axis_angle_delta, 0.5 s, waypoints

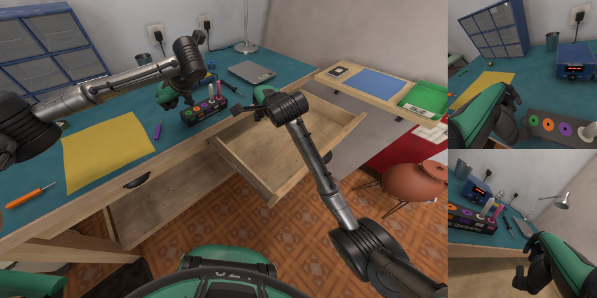R 579 -60 945, 42 5 -91, 90 12 42, 16, tips 18 25 107, 17 68 108, 6 43 74, -10 40 66, -21 39 59. L 559 194 969, 35 -6 -94, -17 -99 0, 16, tips 17 -25 107, 17 -68 108, 6 -44 74, -10 -41 66, -21 -39 60. Base. Head 5 44. Camera 141 8 1274, 61 6 -79, 9 -100 -1

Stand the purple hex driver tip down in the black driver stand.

right position: 0.0 -0.1 0.0; rotation: -0.12 -0.46 0.88 0.1; gripper: 1.6; index: 0.0 0.0 0.0; middle: 0.0 0.0 0.0; ring: 0.0 0.0 0.0; little: 0.0 0.0 0.0
left position: 0.1 -0.1 0.0; rotation: 0.93 0.11 -0.35 0.1; gripper: 1.6; middle: 0.0 0.1 0.0; ring: 0.0 0.0 -0.1; little: 0.0 0.0 0.0
base: -0.7 -5.8 10.9
